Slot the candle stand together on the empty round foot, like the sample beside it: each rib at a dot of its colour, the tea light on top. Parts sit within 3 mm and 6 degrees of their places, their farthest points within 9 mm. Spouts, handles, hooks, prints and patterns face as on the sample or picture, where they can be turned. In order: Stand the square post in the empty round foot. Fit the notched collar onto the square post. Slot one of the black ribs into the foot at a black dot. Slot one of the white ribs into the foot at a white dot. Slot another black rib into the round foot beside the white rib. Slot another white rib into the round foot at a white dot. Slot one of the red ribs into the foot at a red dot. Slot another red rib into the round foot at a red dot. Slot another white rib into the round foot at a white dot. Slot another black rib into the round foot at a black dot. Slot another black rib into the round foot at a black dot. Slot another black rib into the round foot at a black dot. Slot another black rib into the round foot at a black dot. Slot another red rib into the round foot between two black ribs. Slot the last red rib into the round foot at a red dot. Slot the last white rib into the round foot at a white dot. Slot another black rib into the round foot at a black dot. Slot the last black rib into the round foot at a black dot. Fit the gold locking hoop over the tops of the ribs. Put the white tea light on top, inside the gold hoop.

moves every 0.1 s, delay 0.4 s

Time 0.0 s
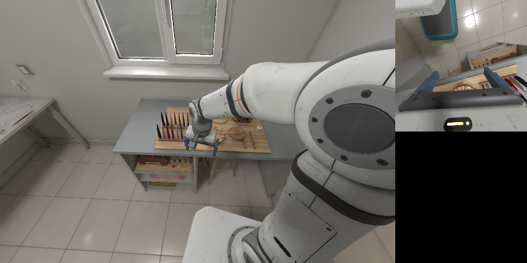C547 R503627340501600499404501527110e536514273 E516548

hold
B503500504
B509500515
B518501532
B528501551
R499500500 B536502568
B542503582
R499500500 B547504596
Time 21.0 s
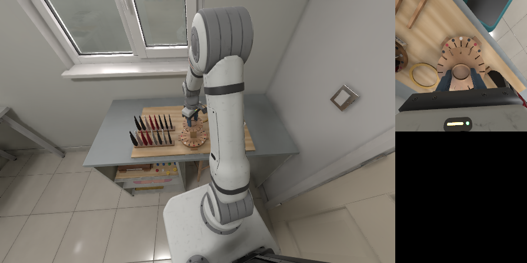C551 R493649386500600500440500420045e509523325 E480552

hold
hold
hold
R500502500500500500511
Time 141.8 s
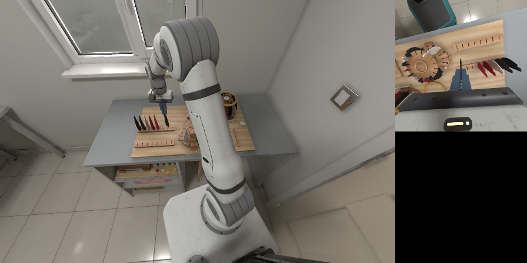C551 R457631386501600490400501507002e497525323 E480552

R536495463500508499500
R530517476499506499500
R521538493
R513552507499501500500
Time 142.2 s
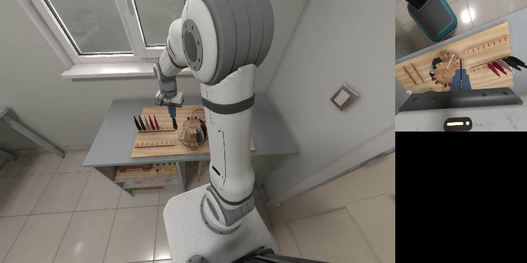C551 R472621371500600498402500520002e509515303 E480552

R508552513500501500500
R505542512
R503531510
R502517505
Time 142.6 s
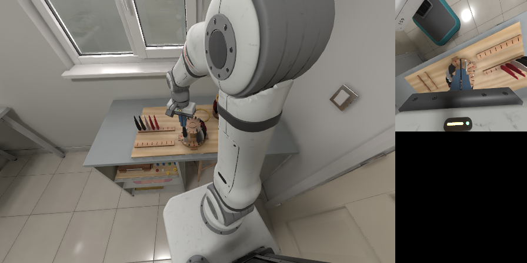C551 R484627361501600498404501528002e514513296 E480552

R501506502
hold
hold
hold
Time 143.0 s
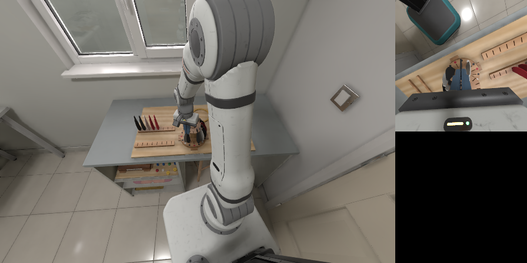C551 R487645365500600497404501529002e509517310 E480552

R500502502
R501505505
R501508505
R501509502
R501507500
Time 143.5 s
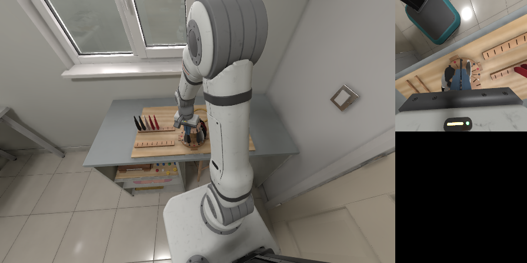C551 R487647366500600498404501529002e509518312 E480552

hold
hold
hold
hold
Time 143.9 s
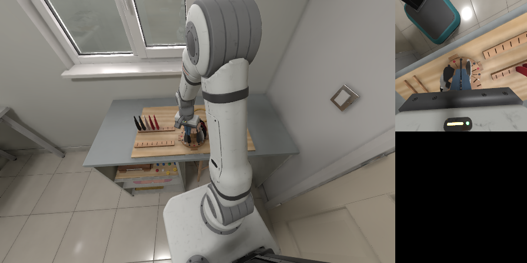C551 R487650367500600498404501529002e508519315 E480552

R500501500
R500500501499500500500
R501500503498500500500
R501500504497500501500
R501500504497500501500
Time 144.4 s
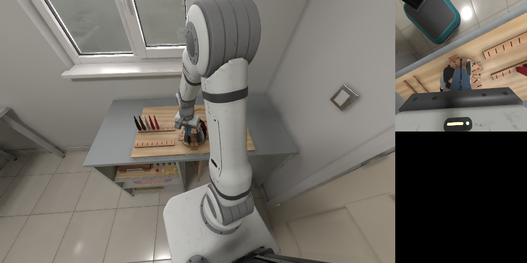C551 R487650368500600498404501529002e508519315 E480552

R501500503498500501500
hold
hold
hold
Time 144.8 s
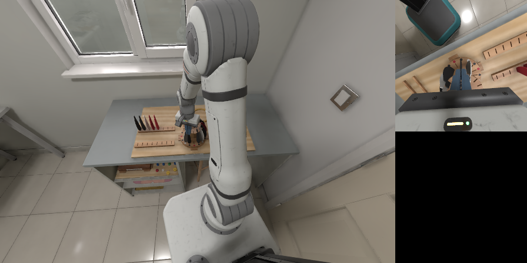C551 R487650368499600494404501529002e508520316 E480552

R501502503497500501500
R503504507494500502500
R504509508492500503500
R503513508493500502500
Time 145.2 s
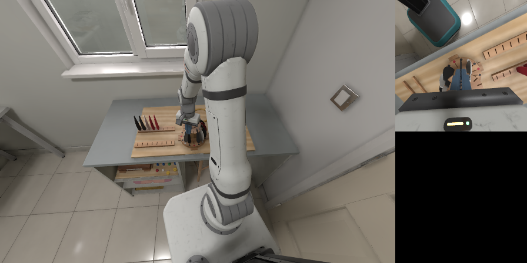C551 R488650369499600492404501529002e508520318 E480552

R502512505496500501500
R501510502
hold
hold
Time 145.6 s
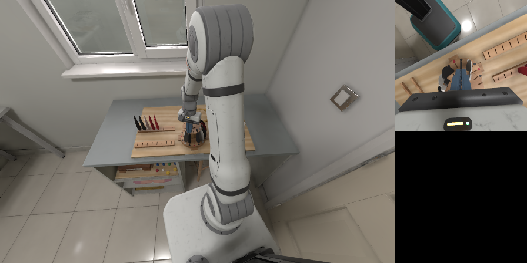C551 R488651371495599484404500529002e509522323 E480552

R500503500
R500500500
hold
hold
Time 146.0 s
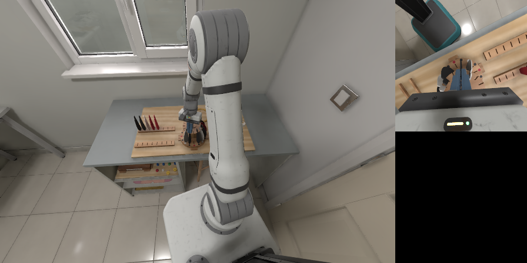C551 R489652373494598481404500529002e508524327 E480552

R501500500500500500510
R501500500500500500507
hold
R500499500
hold
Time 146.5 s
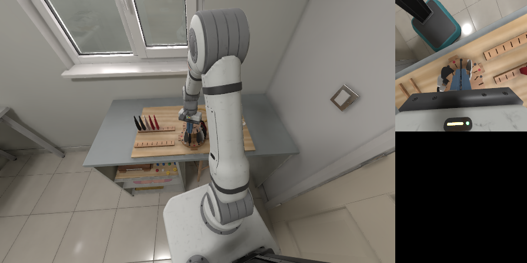C551 R489652372495598481404500529002e508524326 E480552

hold
hold
R500488500
R497476501500499500500
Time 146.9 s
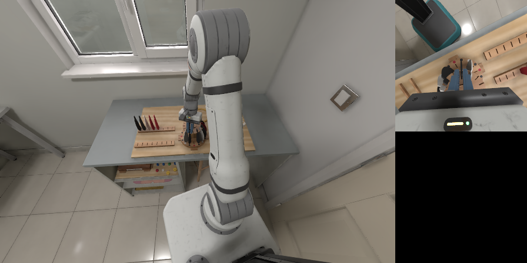C551 R489652372495598481404500529008e509524326 E480552

R486473507500497500500
R472479515500495500500
R460489522500493500500
R454496524500491500511
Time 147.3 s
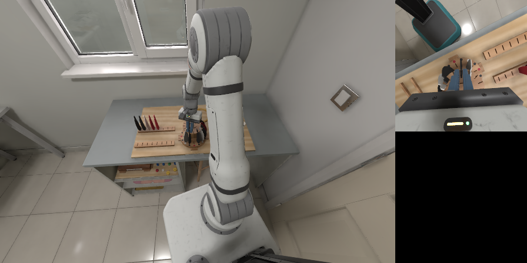C551 R489649372495598481404500529008e509524325 E480552

R452500525500490500500
R451501526500491500500
R451501525500491501500
R452500525500491501500
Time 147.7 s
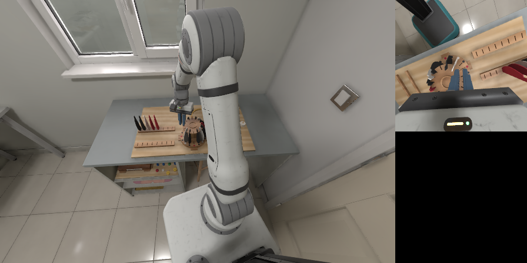C551 R476642379497598481402501521008e505524324 E480552

R452500525500491501500
R453501525500491500500
R458505522500492500500
R466509518500494501500
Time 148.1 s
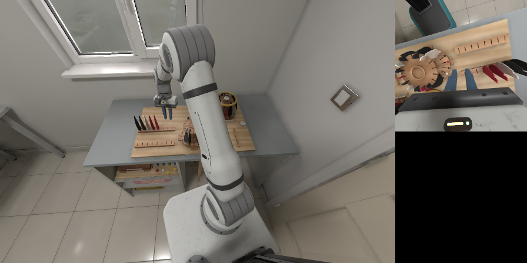C551 R456642390499598480400501507019e494532332 E480552

R479516511500496501500
R491522505
R500524502
R504521501
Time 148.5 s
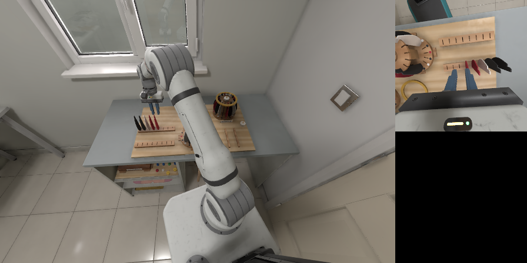C551 R438643399502598480400501495019e483544340 E480552

R504513500
hold
R500500500
R500500500501500500481
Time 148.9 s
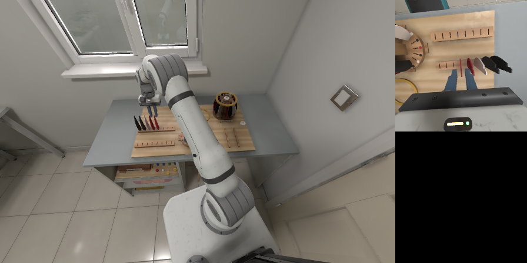C551 R434652402502598480400500493019e478551345 E480552

hold
hold
hold
hold
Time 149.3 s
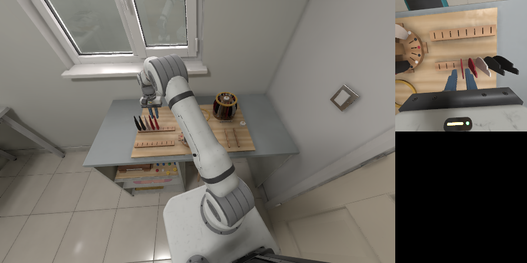C551 R435654402502598480400500493019e478552346 E480552

hold
hold
hold
R500490500
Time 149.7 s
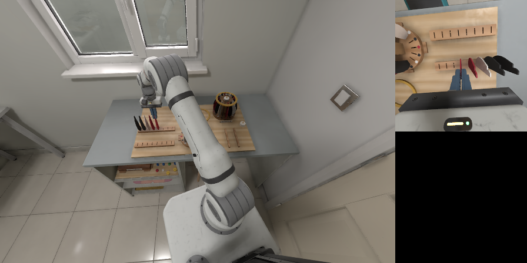C551 R435654402502598480400500493003e478552345 E480552

R500478500
R503465498
R508460494
R518459486501499500500
R528463478502499500500
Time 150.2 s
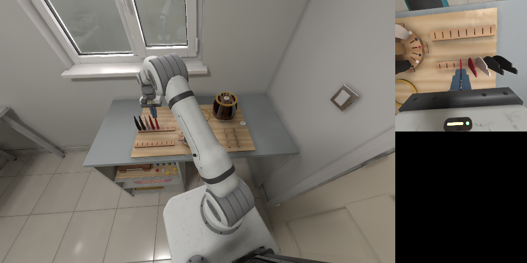C551 R435652402502598480400501493002e478551345 E480552

R536470472503500500500
R540477470503500500500
R542482469503499500500
R542483468503499500500
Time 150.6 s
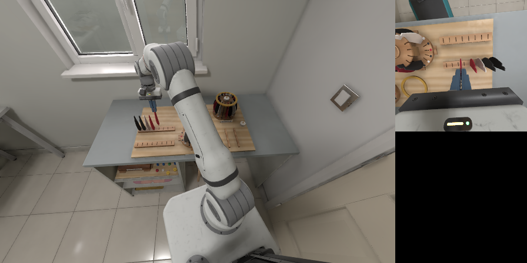C551 R440636398502598482400500492002e483542339 E480552

R542483468504499500500
R542483468504500499500
R542483468503500499500
R542482469503499500500
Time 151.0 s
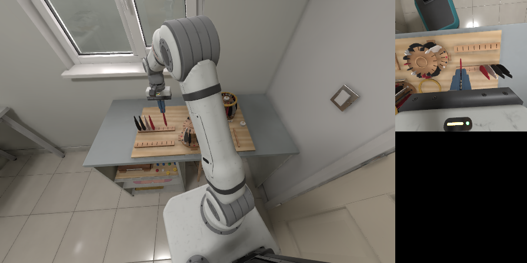C551 R456627385501599487400500491002e495527325 E480552

R542482469503499500500
R542485469503500499500
R540498473503500499500
R536514480503499499500
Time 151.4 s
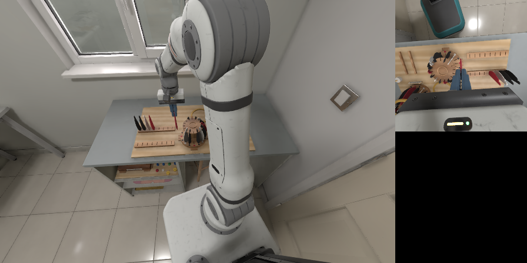C551 R474620372501600492400500491002e508516307 E480552

R523533493
R509546505
R500553513
R499551514
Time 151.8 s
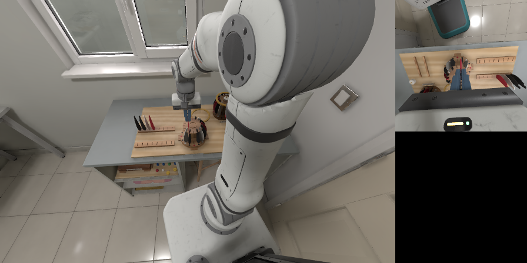C551 R491617360501600497400501490002e518511289 E480552

R499542511
R500531508
R500517504
R500506501
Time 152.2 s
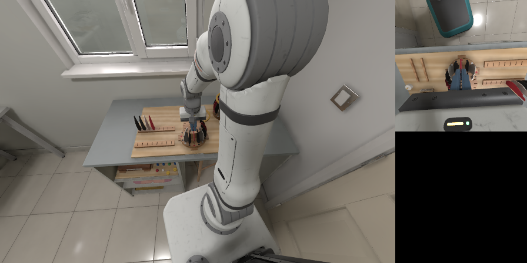C551 R495636362502600497401501490002e516513297 E480552

hold
hold
hold
R499502503
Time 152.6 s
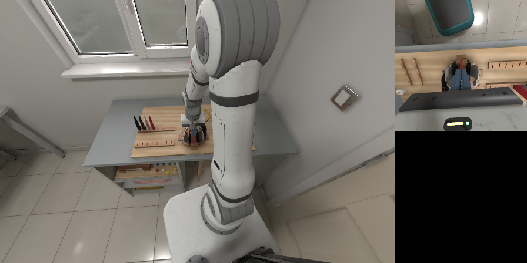C551 R495647365502600498401501490002e512517310 E480552

R499505506
R499509506
R500510502
R500506500
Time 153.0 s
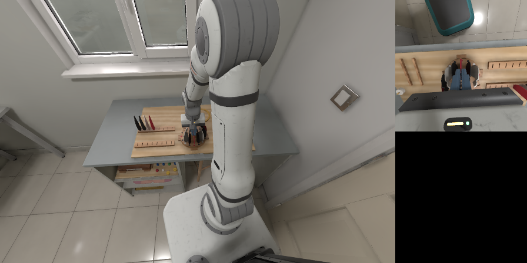C551 R494647365502600498401501490002e512517310 E480552

hold
hold
hold
hold
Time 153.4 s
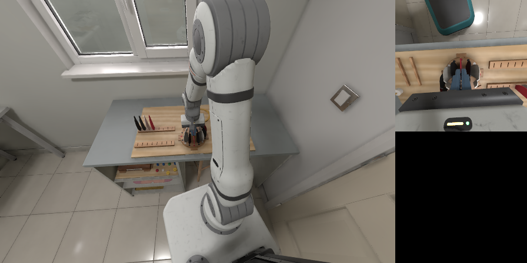C551 R494650367502600498401501490002e511518314 E480552

R501501501
R501500502498500501500
R501500503497500501500
R500500504497500500500
R500500503497500499500
R500500503
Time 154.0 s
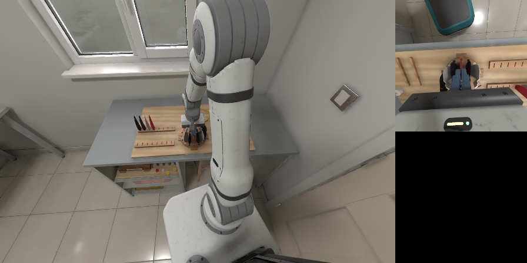C551 R494650367501600498401501489002e511518314 E480552

R500500502499500500500
hold
hold
R500500500
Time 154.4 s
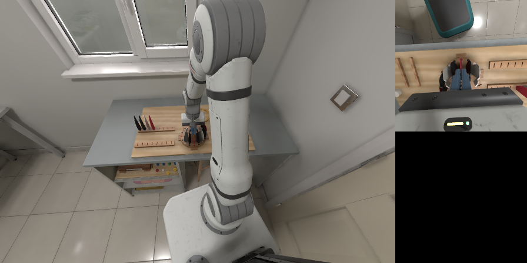C551 R494650368502600493401501490002e511519317 E480552

R500500501500500500500
R500502503497500500500
R500504506494500499500
R499508508492500499500
R499512508493501499500
R500511505496501500500
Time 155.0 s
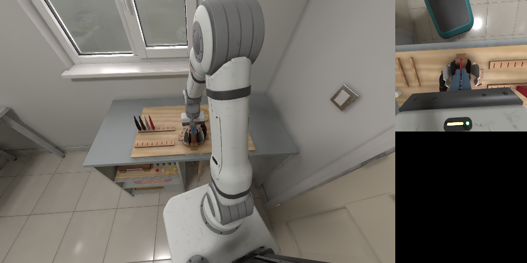C551 R494650369501600492401501489002e510520318 E480552

R500508501499500500500
R500506500
hold
R500503500
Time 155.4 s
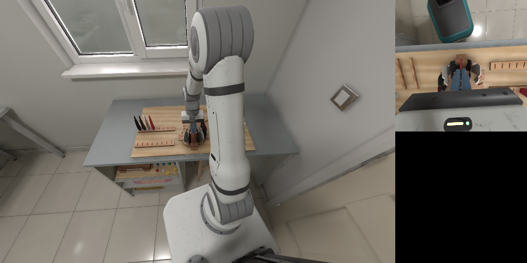C551 R494652371502598482401501490002e509524325 E480552

R501500500
hold
hold
R500500500
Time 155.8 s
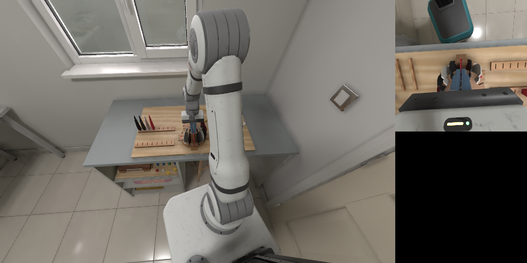C551 R494652372503598480401501490002e509524327 E480552

hold
R500500500500500500510
R500500500500500500507
hold
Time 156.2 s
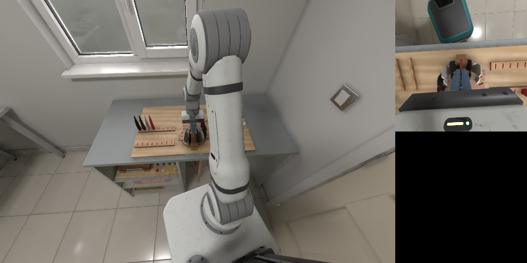C551 R494652372502598480401500490002e509524326 E480552

hold
hold
hold
R500487500
R498476501
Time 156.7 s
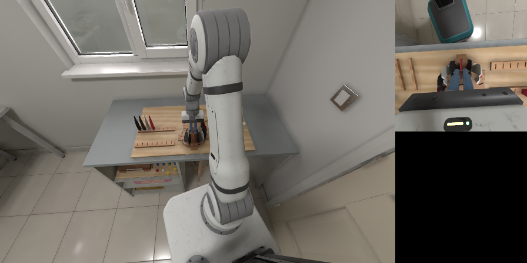C551 R494652372502598480401500490008e509524326 E480552

R486473506
R471479512
R458488518
R452496521500501500511
R450500522
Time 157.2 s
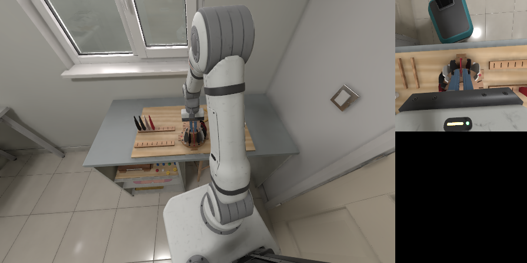C551 R494648372502598481401500490008e510522323 E480552

R449501522
R449500521
R449500521500501501500
R450501522
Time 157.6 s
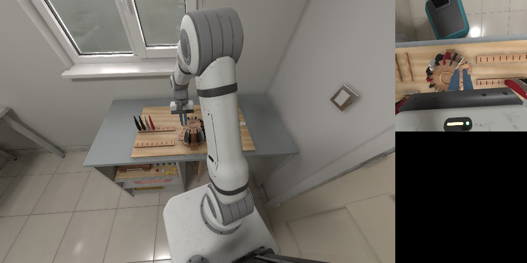C551 R479642378503598481400501490008e503524325 E480552

R450501522
R450500521
R450501520500501501500
R457504518
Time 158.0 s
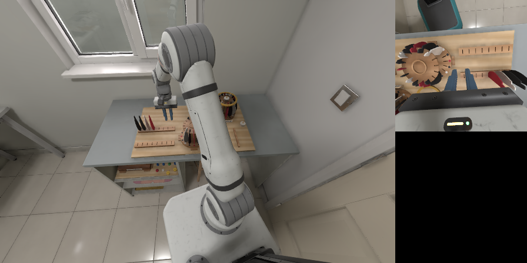C551 R457642388503598480400501491019e493532332 E480552

R465509516
R478516510
R490522504
R500524501
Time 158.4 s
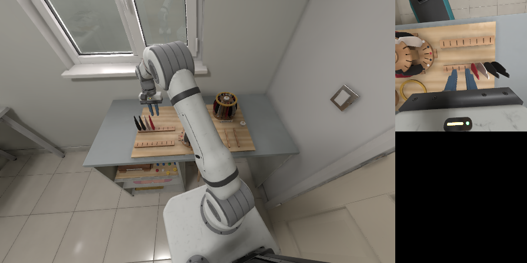C551 R437642396502598480400501492019e481543339 E480552

R504522500
R504514501
hold
hold
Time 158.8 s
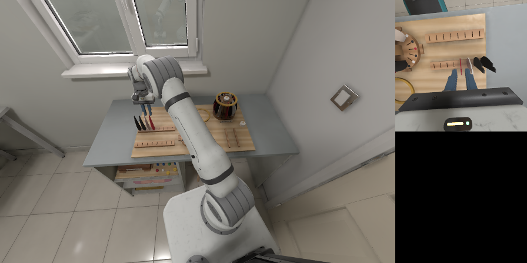C551 R426648401502598480400500493019e475553344 E480552

R500499499500500500481
hold
hold
hold
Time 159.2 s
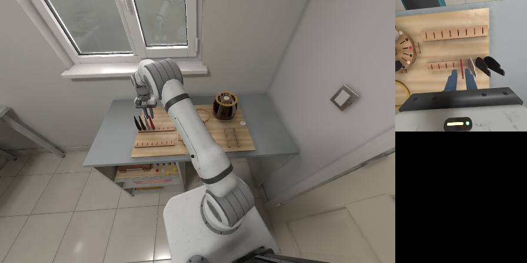C551 R427654401502598480400500493019e474555346 E480552

hold
hold
hold
hold
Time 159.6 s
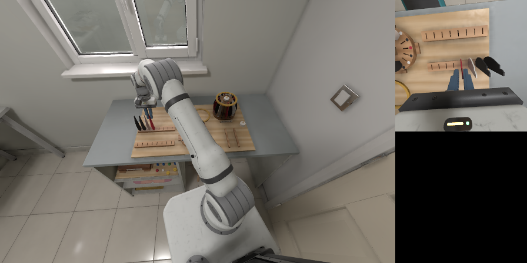C551 R427654401502598480400500492006e474555345 E480552

R500489500
R501478499500502500500
R508470496501510499500
R518471491503520497500
R529481486505533495500
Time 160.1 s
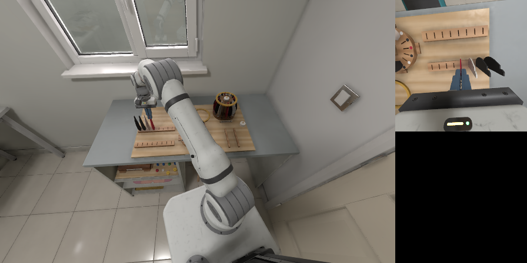C551 R427654401502598480400501493002e474555345 E480552

R536493481505543494500
R539500479505548495500
R540501479506549495500
R541501479506550496500
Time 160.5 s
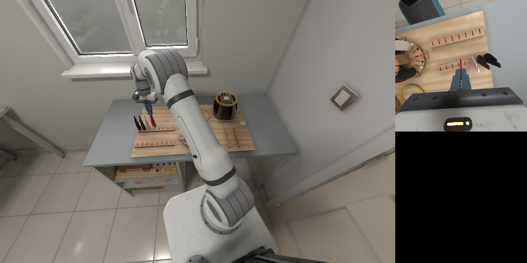C551 R432643399501599483401503513002e478547341 E480552

R541502479505549497500
R543503482505544499500
R543505486504537500500
R538508492502524500500
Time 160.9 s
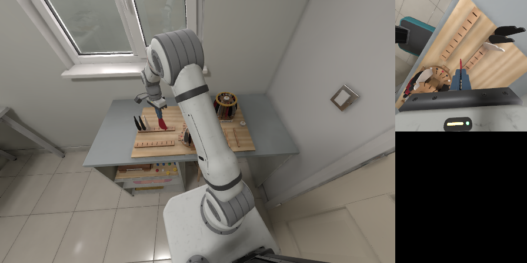C551 R448643390500600492432506573002e488534332 E480552

R530510498501512499500
R517507501
hold
hold
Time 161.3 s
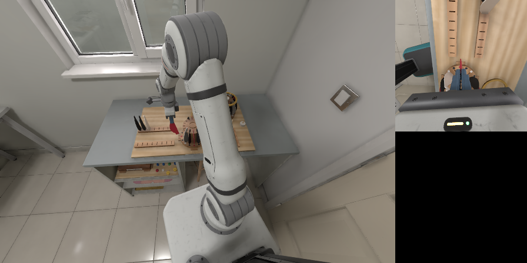C551 R466644383498600499484500599002e498525323 E480552

hold
R500500500
hold
hold
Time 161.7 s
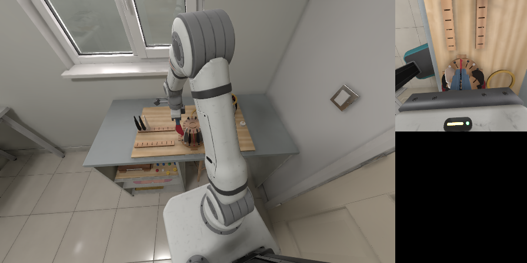C551 R472647383499600500490500600002e501524323 E480552

R503503500
R506506500
R505509500
R502510500
hold
R500504500
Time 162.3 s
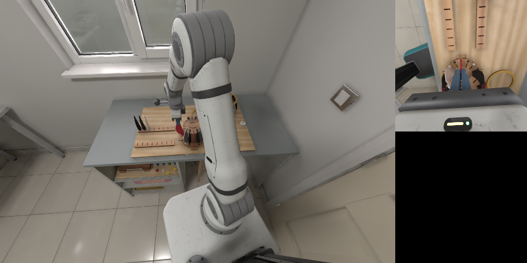C551 R473648383499600500490500599002e501524323 E480552

hold
hold
hold
R501501500499500501500
